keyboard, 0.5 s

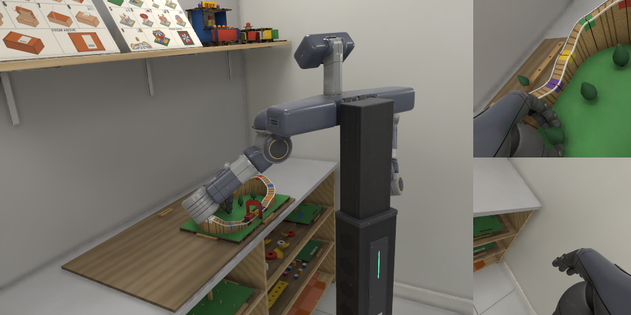R 633 552 1724, 1 100 0, 10 0 99, 96, tips 15 -12 123, 21 106 124, 4 106 125, -13 107 122, -28 104 102. L -90 670 1507, 5 100 6, 48 3 -88, 20, tips 15 -29 124, 24 -64 126, 6 -64 125, -10 -43 56, -22 -42 51. Base. Camera 725, -2 28 96, 100 8 0

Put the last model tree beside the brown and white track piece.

L> z8 thumb 0 3 0 index -1 -5 0 middle 0 -3 0 ring 0 -1 2 little 1 2 3
